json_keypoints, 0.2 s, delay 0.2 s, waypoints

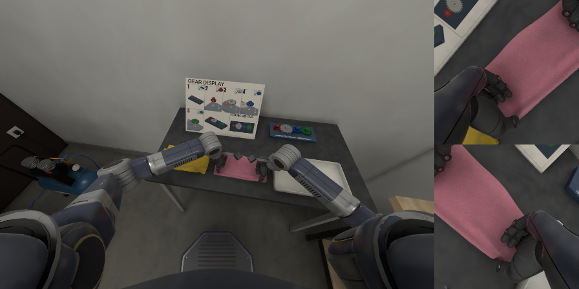R 406 -201 33, -31 7 -95, 95 -4 -32, 31, tips 15 23 124, 21 69 126, 4 68 126, -13 70 122, -29 71 110. L 447 -16 33, -31 7 -95, -87 37 32, 32, tips 15 -22 124, 21 -70 126, 3 -70 126, -13 -68 123, -29 -72 110. Base. Head 0 53. Camera 108 -1 668, 60 0 -80, 0 -100 0
{"right": {"points": [443.3, -209.4, 146.5, 381.8, -200.6, 40.8, 429.8, -202.4, 24.8], "thumb": [15.4, 22.8, 124.3], "index": [21.1, 69.1, 125.9], "middle": [4.0, 67.6, 125.8], "ring": [-13.2, 69.6, 122.5], "little": [-29.1, 71.1, 110.4]}, "left": {"points": [484.5, -24.9, 146.9, 424.2, -6.3, 41.5, 470.1, -25.6, 24.9], "thumb": [14.8, -22.5, 124.4], "index": [20.9, -69.8, 125.9], "middle": [3.2, -69.9, 126.4], "ring": [-13.2, -67.7, 122.6], "little": [-28.8, -72.1, 110.1]}, "base": [0.0, 0.0, 0.000], "head": [0.001, 0.919]}

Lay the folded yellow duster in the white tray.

{"right": {"points": [421.0, -204.9, 154.3, 360.3, -197.1, 46.8, 418.0, -199.2, 30.7], "thumb": [15.4, 19.4, 123.9], "index": [21.0, 74.5, 125.1], "middle": [4.0, 74.1, 125.2], "ring": [-12.6, 74.5, 121.1], "little": [-27.3, 77.2, 109.6]}, "left": {"points": [462.8, -20.2, 154.5, 404.3, -1.2, 47.2, 457.7, -23.6, 30.9], "thumb": [14.7, -19.7, 124.3], "index": [20.8, -73.7, 125.6], "middle": [3.9, -74.3, 126.2], "ring": [-12.5, -74.6, 122.1], "little": [-27.3, -77.2, 109.4]}, "base": [-0.3, 0.6, 0.000]}
